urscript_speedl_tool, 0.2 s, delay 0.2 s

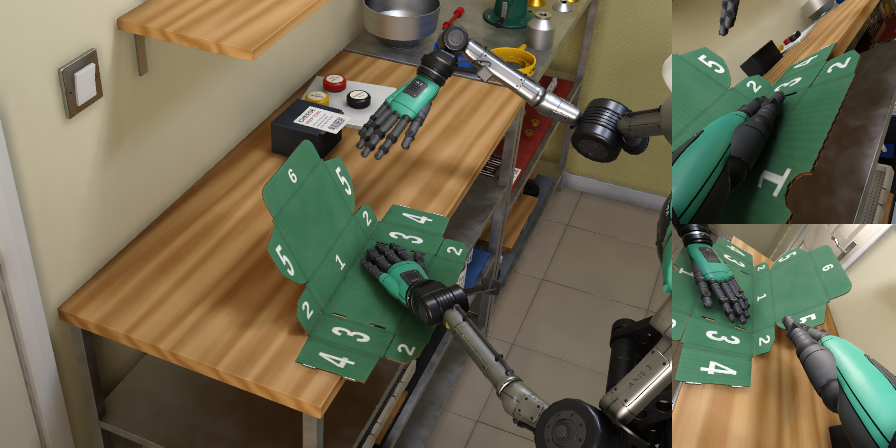R 154 912 1491, -7 100 -6, -73 -9 -68, 28, tips 56 104 75, 26 141 101, 4 153 102, -18 145 97, -39 121 88. L 143 1073 1237, -10 92 38, 34 39 -85, 30, tips 56 -104 74, 27 -144 96, 4 -154 102, -17 -145 98, -40 -123 85. Base. Camera 1863, 1 59 81, 100 -2 0

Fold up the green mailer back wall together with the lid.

speedl(in_tool([0.000, 0.000, 0.000, 0.00, 0.00, 0.00]), a=5) # right
rq_move(180) # right
set_thumb([0.000, 0.000, 0.000]) # right
set_index([0.000, 0.000, 0.000]) # right
set_middle([0.000, 0.000, 0.000]) # right
set_ring([0.000, 0.000, 0.000]) # right
set_little([0.000, 0.000, 0.000]) # right
speedl(in_tool([0.000, -0.002, 0.001, -0.04, 0.01, 0.03]), a=5) # left
rq_move(216) # left
set_thumb([0.000, 0.000, 0.000]) # left
set_index([0.000, 0.000, 0.000]) # left
set_middle([0.000, 0.000, 0.000]) # left
set_ring([0.000, 0.000, 0.000]) # left
set_little([-0.003, -0.007, -0.008]) # left
set_base([0.000, 0.000, 0.00])
